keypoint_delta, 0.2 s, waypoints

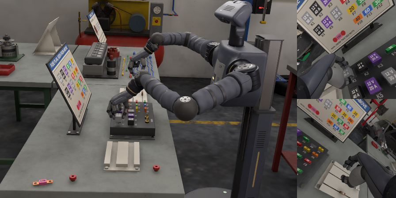R -37 571 1940, 0 100 0, -100 0 -5, 23, tips 14 28 124, 24 66 125, 6 65 125, -10 40 66, -22 39 60. L -109 663 1541, 0 100 0, 100 0 4, 25, tips 15 -27 124, 24 -66 125, 6 -67 125, -10 -42 56, -22 -42 51. Base. Camera 1554, 2 35 94, 100 -5 0

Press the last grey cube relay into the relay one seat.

R500499500495501499504501500t500500500i500499500m500500500r500501499l500500499 L499508501488500499516500501t501481495i499510497m499509497r500501501l500500500 B500500500
